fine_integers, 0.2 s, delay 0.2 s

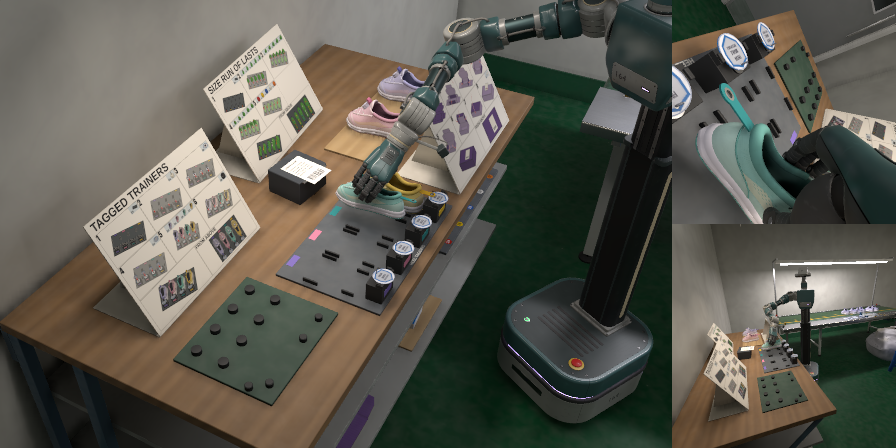R 696 -230 930, 24 -35 -90, 84 55 1, 34, tips 15 23 124, 21 71 125, 5 73 125, -12 72 121, -27 70 109. Base. Camera 1586 1009 2115, -41 -64 -65, -85 53 0
69613,-23018,92977,13030,24026,-2785,3353,1508,2324,12415,2129,7095,12526,464,7260,12522,-1236,7200,12099,-2725,6966,10944,0,0,0

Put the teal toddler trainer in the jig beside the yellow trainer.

69495,-22792,90319,12971,24067,-2646,1831,1598,4079,12001,2099,6080,12313,463,6665,12377,-1239,7093,12045,-2718,6949,10943,-12,-4,1
